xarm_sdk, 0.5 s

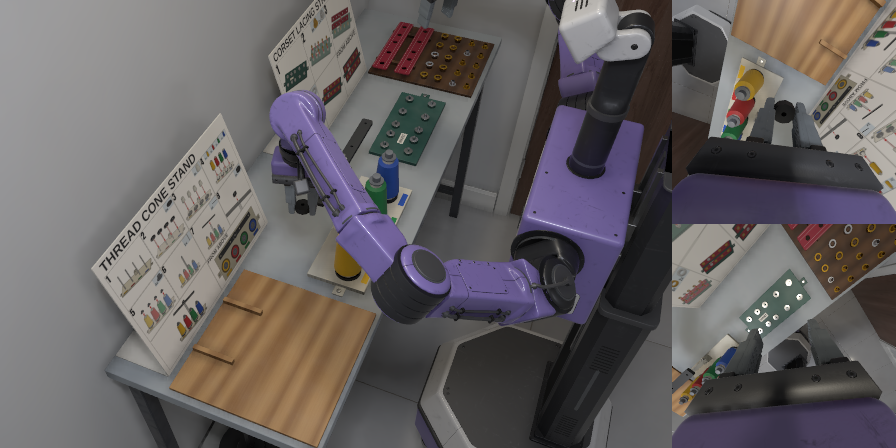R 445 -360 311, 15 -9 -98, -49 -87 0, 64. L 510 234 235, 0 1 -100, 96 28 0, 27. Base. Camera 124 988 1131, 26 -61 -75, -92 -39 0
right.set_servo_cartesian([445.4, -359.5, 310.7, 179.9, -10.0, -29.5])
right.set_gripper_position(580)
left.set_servo_cartesian([510.0, 234.1, 234.7, 179.9, -0.7, 106.2])
left.set_gripper_position(248)
base.move(0.0, 0.0, 0.0)

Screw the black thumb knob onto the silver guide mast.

right.set_servo_cartesian([445.4, -359.7, 310.5, 180.0, -9.9, -29.5])
left.set_servo_cartesian([499.0, 103.9, 298.6, 179.9, -0.5, 115.1])
left.set_gripper_position(194)
